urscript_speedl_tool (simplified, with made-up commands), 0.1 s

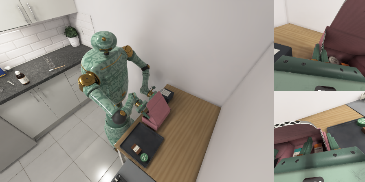R 105 866 571, 71 41 -57, -64 4 -77, 49. L 231 885 724, 80 15 -57, -57 -5 -82, 3. Base. Camera 1003, -1 71 70, 100 1 0

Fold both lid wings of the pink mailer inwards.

right: speedl(in_tool([0.000, 0.006, -0.120, 0.04, -0.38, -0.08]), a=5)
right: rq_move(142)
left: speedl(in_tool([0.000, 0.000, 0.000, 0.00, 0.00, 0.00]), a=5)
left: rq_move(245)
set_base([0.000, 0.000, 0.00])
